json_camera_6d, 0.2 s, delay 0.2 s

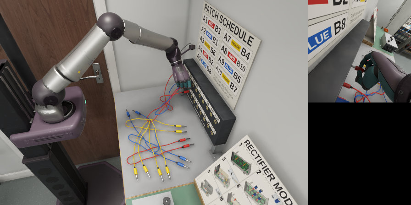R 178 -81 1013, 30 65 70, 20 67 -71, 0, tips 17 36 106, 19 58 108, 6 45 63, -10 43 56, -22 42 51. Base. Camera 836, -1 -73 -69
{"arm": {"position": [0.178, -0.081, 1.013], "rotation": [0.934, -0.351, -0.069, 0.199, 0.671, -0.714], "gripper": 0.000, "thumb": [0.017, 0.036, 0.106], "index": [0.019, 0.058, 0.108], "middle": [0.006, 0.045, 0.063], "ring": [-0.010, 0.043, 0.056], "little": [-0.022, 0.042, 0.051]}, "base": [0.000, 0.000, 0.000]}

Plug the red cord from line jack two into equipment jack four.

{"arm": {"position": [0.198, -0.087, 1.014], "rotation": [0.933, -0.352, -0.069, 0.200, 0.671, -0.714], "gripper": 0.000, "thumb": [0.022, 0.063, 0.085], "index": [0.026, 0.031, 0.086], "middle": [0.007, 0.045, 0.063], "ring": [-0.010, 0.043, 0.056], "little": [-0.021, 0.042, 0.051]}, "base": [0.000, 0.000, 0.000]}
